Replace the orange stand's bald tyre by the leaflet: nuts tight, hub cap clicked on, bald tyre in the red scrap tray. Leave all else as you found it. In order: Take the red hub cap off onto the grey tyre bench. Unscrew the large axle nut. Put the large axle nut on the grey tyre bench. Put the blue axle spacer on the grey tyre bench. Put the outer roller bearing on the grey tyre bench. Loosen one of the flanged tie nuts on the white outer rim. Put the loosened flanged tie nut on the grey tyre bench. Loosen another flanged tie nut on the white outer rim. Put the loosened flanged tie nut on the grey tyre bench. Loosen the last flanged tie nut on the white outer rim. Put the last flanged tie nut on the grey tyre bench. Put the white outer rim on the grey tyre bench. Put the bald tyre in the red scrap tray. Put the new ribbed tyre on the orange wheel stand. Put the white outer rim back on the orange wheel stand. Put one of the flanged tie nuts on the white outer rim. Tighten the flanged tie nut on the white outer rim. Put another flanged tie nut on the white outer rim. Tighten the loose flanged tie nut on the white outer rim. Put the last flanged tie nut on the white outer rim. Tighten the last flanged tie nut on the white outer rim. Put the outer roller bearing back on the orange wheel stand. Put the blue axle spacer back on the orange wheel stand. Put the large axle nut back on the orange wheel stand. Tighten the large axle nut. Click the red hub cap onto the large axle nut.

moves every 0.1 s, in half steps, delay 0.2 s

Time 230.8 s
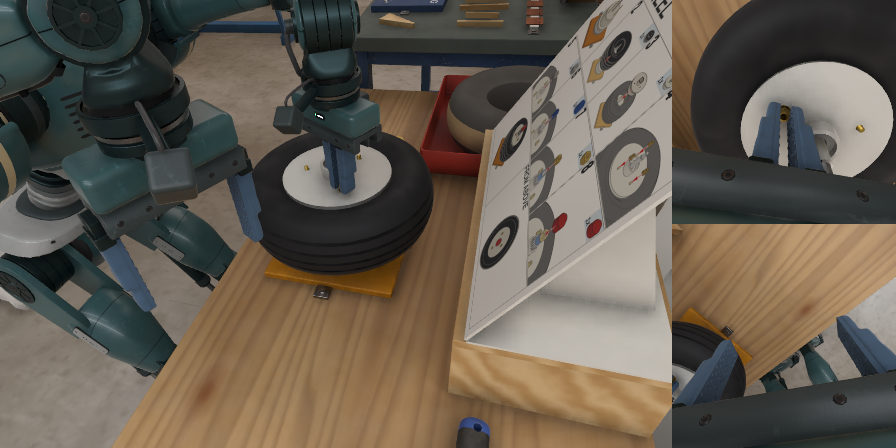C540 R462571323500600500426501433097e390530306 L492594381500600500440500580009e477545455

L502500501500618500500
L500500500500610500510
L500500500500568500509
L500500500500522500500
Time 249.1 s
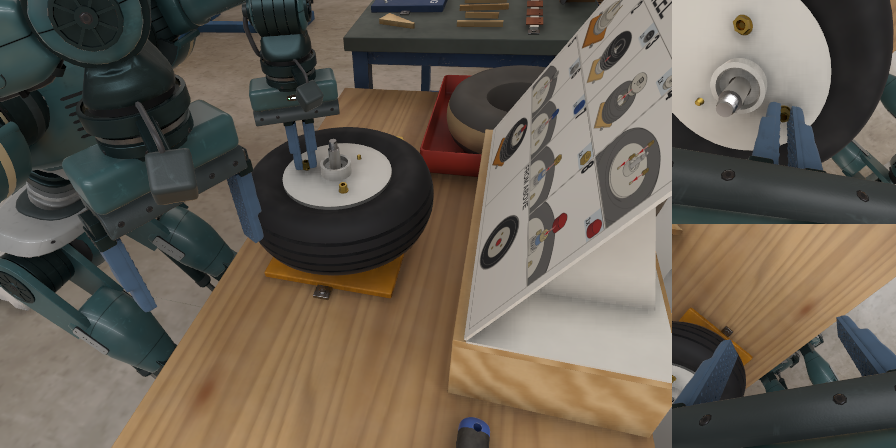C540 R462571323500600500426500433097e390530306 L479594396500600499400501510009e481544471

L501502503500616500500
L502502501500616500500
L502502501500616500500
L502502501500618500500
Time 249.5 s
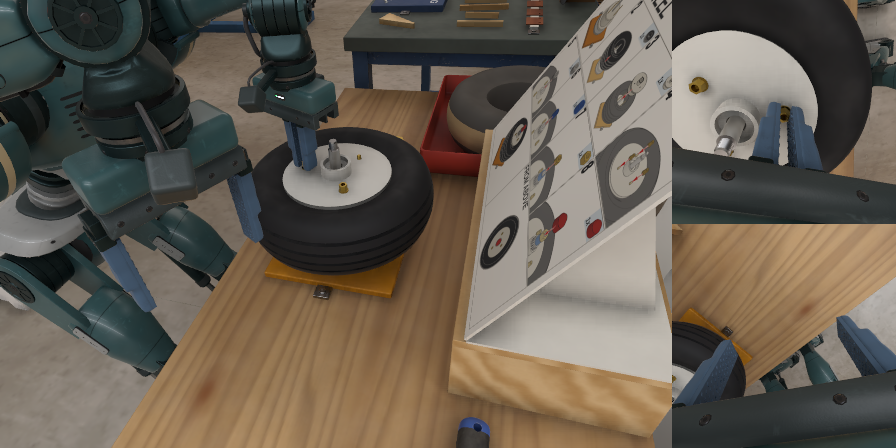C540 R462571323500600500426501433097e390530306 L479594396500600499432501574009e481546471

L502502501500616500500
L502502501500616500500
L500502500500616500500e500502500
L500502500500610500510
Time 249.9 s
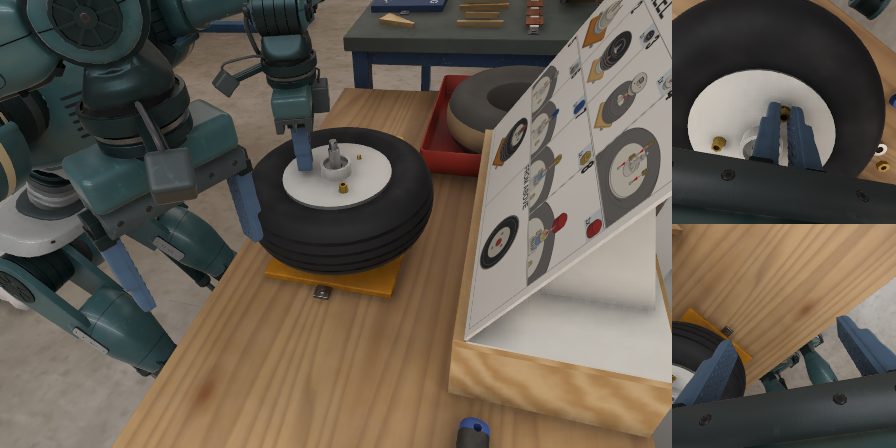C540 R462571323500600500426501433097e390530306 L479594396500600500520500598009e482549470

L500502500500570500509
L500502500498522499500
L500500500498480499500
L500500500500452500500
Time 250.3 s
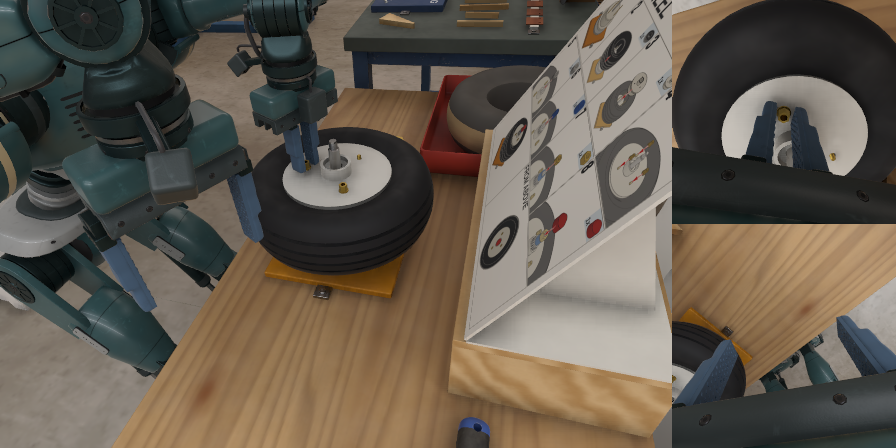C540 R462571323500600500426500433097e390530306 L479594396500600500572500569018e482550470

L500500500502422501500
L500500500500398500500
L500498500500386500500
L500498500500384500500
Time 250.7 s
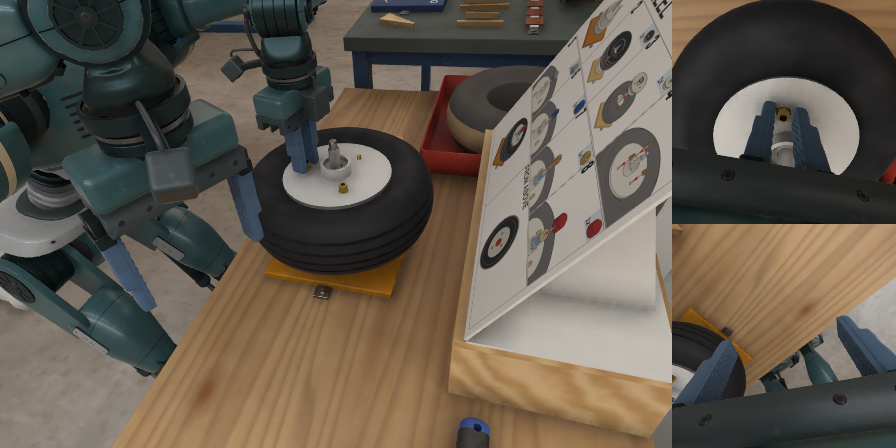C540 R462571323500600500426500433097e390530306 L479594396500600500539500592018e482549471

L500500500500384500500
L500500500500384500500
L500500500500384500500
L500498500500384500500
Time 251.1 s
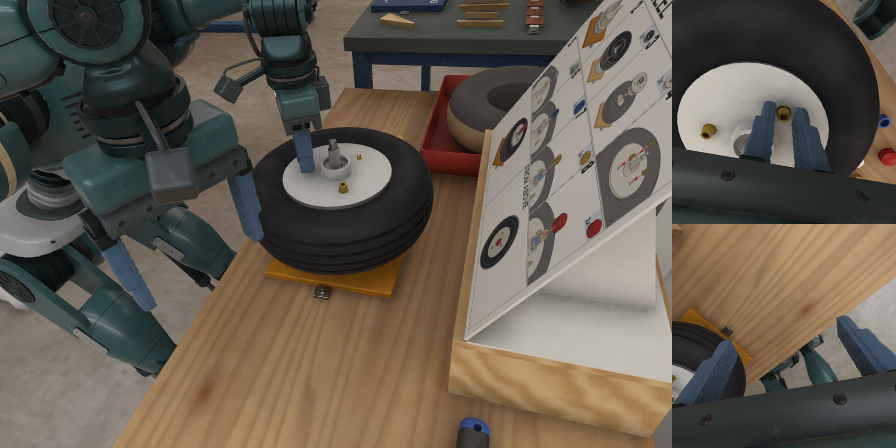C540 R462571323500600500426500433097e390530306 L479594396501600500468500595018e482547471

L500500500500382500500
L500500500500382500500e496480500
L500500500500384500500
L501498498500384500500
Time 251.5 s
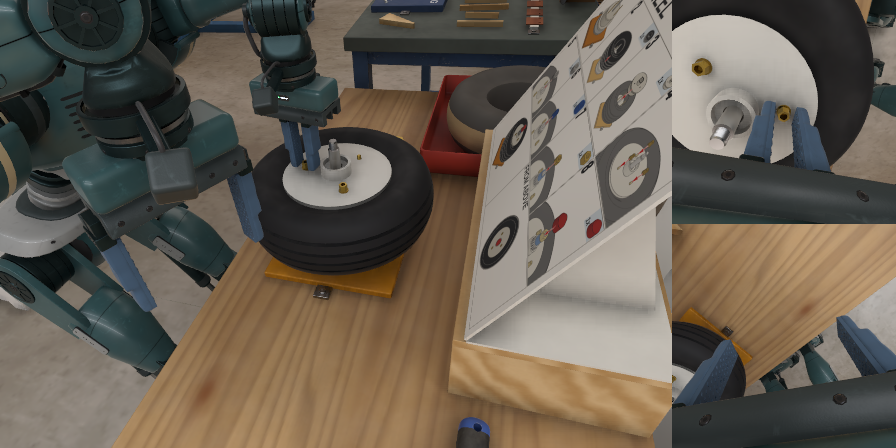C540 R462571323500600500426500433097e390530306 L479594396500600500404500530018e481544471

L500500500500384500500
L500500500500384500500
L500500500500384500500
L500500500500384500500
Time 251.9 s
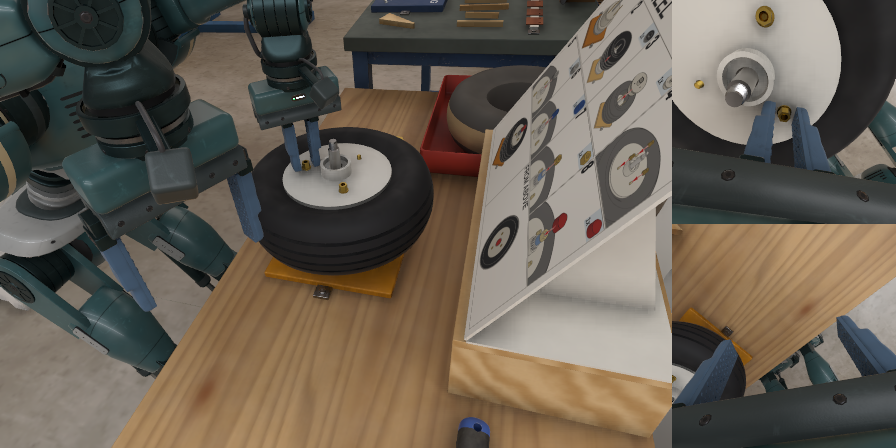C540 R462571323500600500426500433097e390530306 L479594396501600500414500449018e480540471

L500498500500384500500
L500498500500384500500e491476500
L500500500500382500500
L500500500500384500500
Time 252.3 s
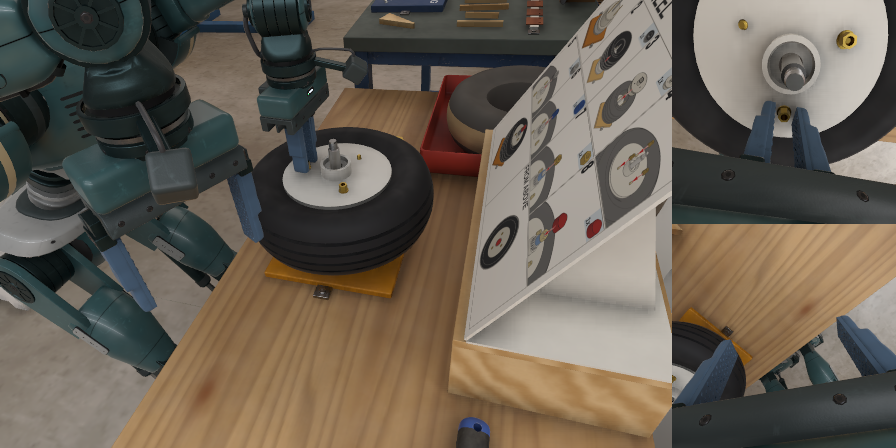C540 R462571323500600500426500433097e390530306 L479594396501600500470500405018e479538471

L500500500500384500500
L500500500500384500500
L500498500500384500500
L500500500500390500482
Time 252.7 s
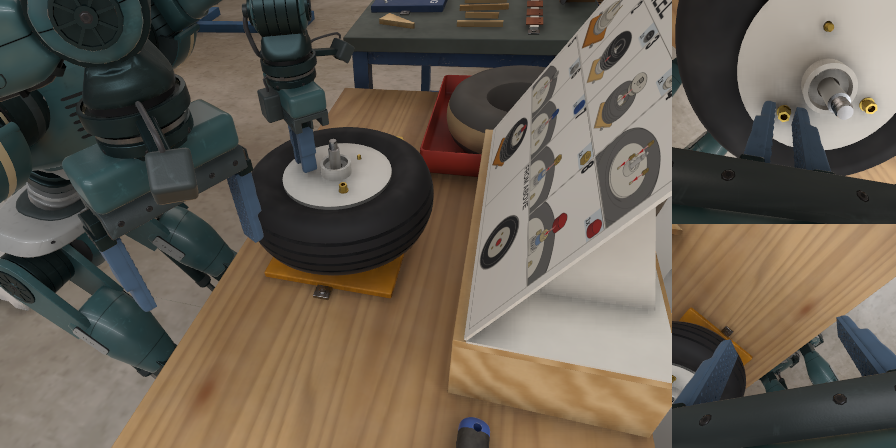C540 R462571323500600500426500433097e390530306 L479594396501600500559499419018e477532471

L500500500500430500500
L500500500499472502500
hold
L500498500500500500500
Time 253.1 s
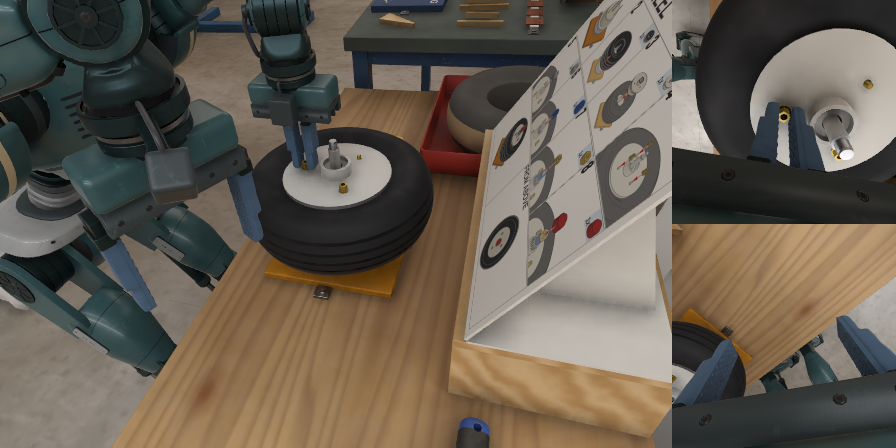C540 R462571323500600500426500433097e390530306 L479594396501600500595499468010e475529470

hold
hold
L502498501500500500500
hold
hold
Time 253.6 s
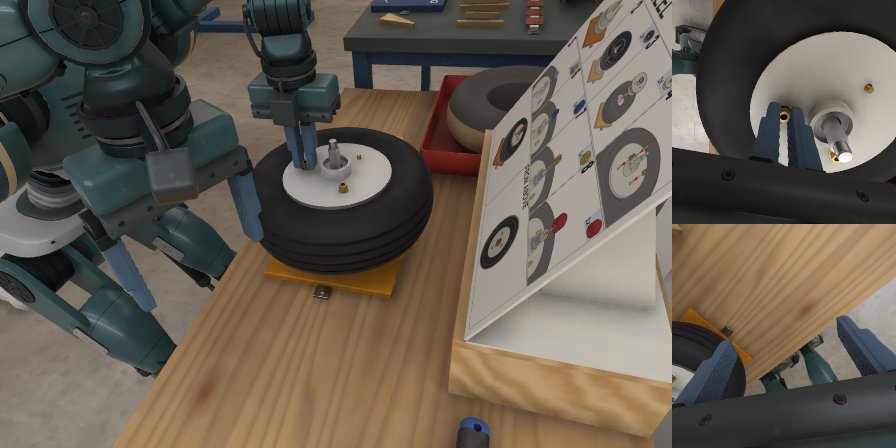C540 R462571323500600500426500433097e390530306 L479594396500600499595499470009e475529471

L500498500500522500500
L500498500500548500500
L500498500500578500500
L500498500500600500500
L500498500500612500500e508516502
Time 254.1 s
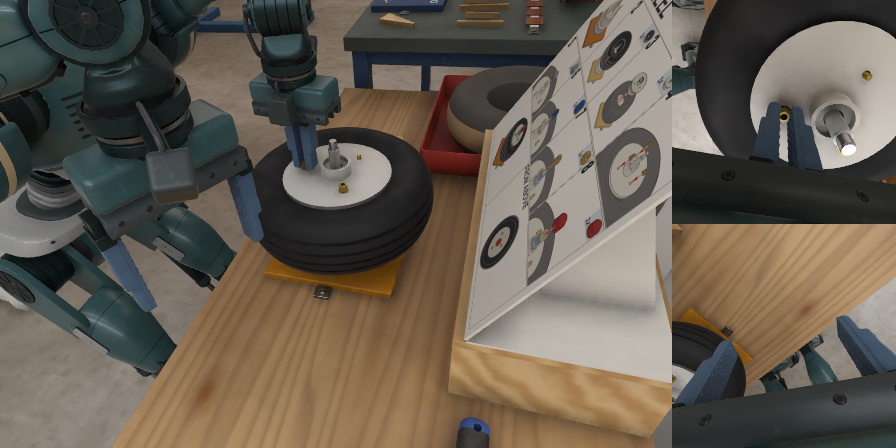C540 R462571323500600500426500433097e390530306 L479594396500600500586499449009e476530471

L500500500500616500500
L500500500500616500500
L500500500500614500500
L500500500498616499500
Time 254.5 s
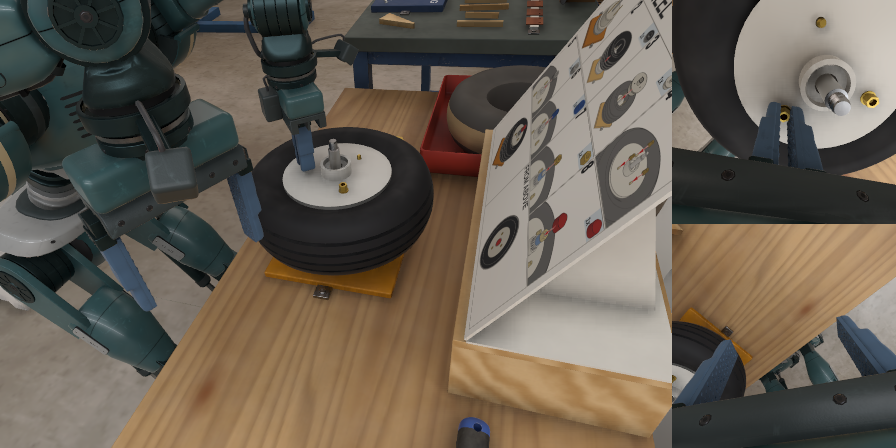C540 R462571323500600500426500433097e390530306 L479594396500600500513500401009e478535471

L500500500498616499500
L500498500500616500500
L500498500500614500500
L500498500500614500500e503510504
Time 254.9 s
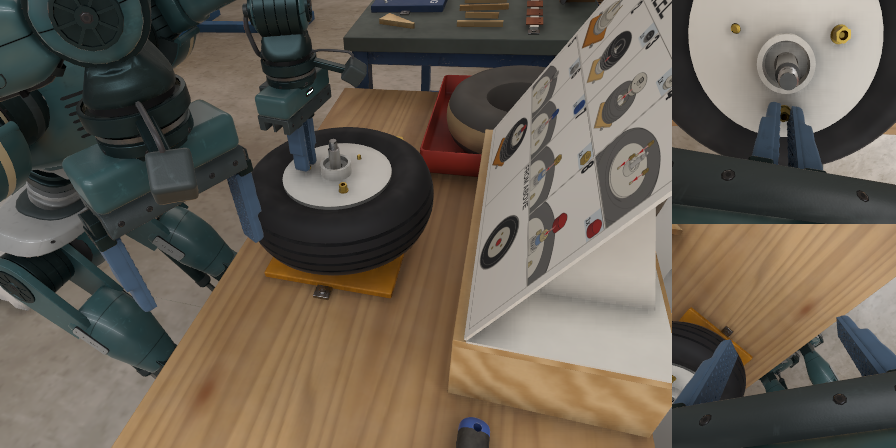C540 R462571323500600500426500433097e390530306 L479594396500600500436500423009e480540471

L500498500500616500500
L500498500500616500500
L500498500498616499500
L500498500500614500500
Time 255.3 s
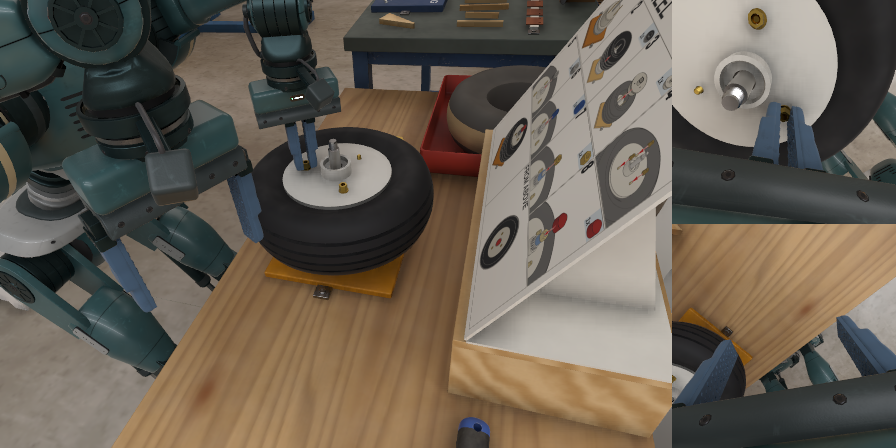C540 R462571323500600500426500433097e390530306 L479594396500600500401500485009e480542471

L500498500500614500500
L500498500500616500500
L500498500500616500500
L500498500500616500500e502508501
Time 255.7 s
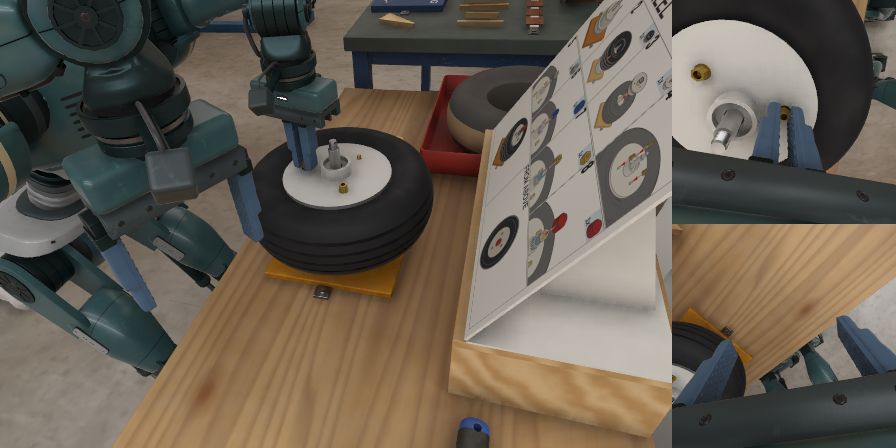C540 R462571323500600500426500433097e390530306 L479594396501600500422500562009e481545471

L500498500500614500500
L500498500500614500500
L500498500500616500500
L500498500500616500500
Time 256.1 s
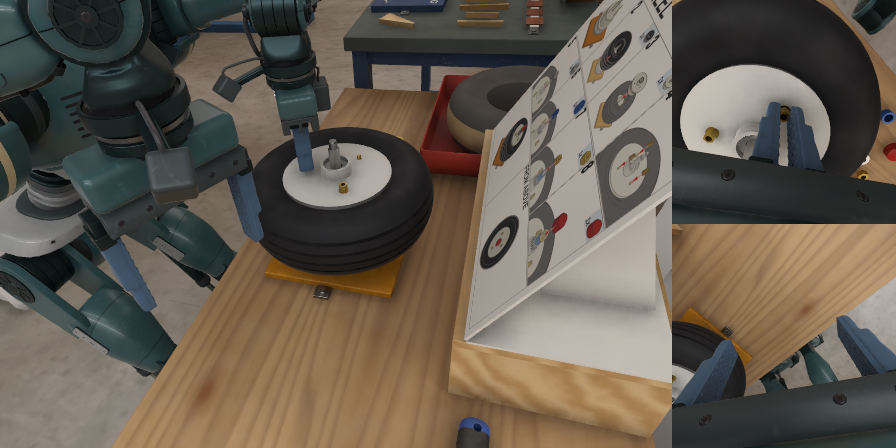C540 R462571323500600500426500433097e390530306 L479594396501600500493500600009e482548471

L500498500500608500510
L500498500500568500509
L500500500500522500500
L500502500500482500500
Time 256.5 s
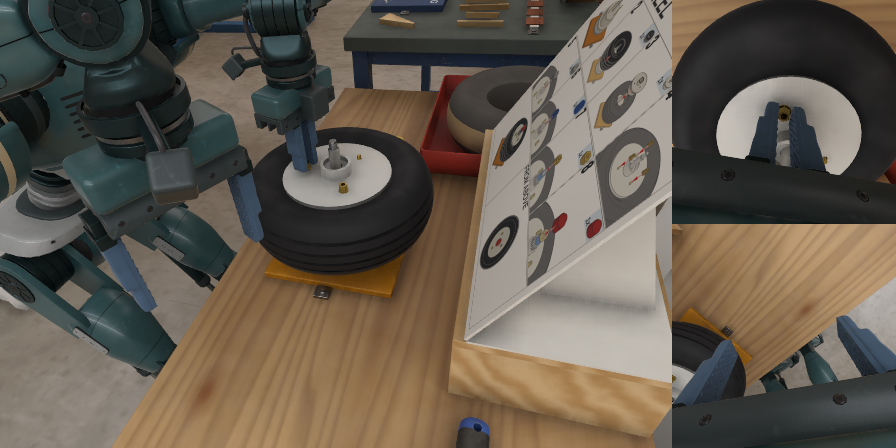C540 R462571323500600500426500433097e390530306 L479594396501600500565500576017e482550470

L500502500500452500500
L500500500500422500500e498486504
L500500500500398500500
L500500500500386500500
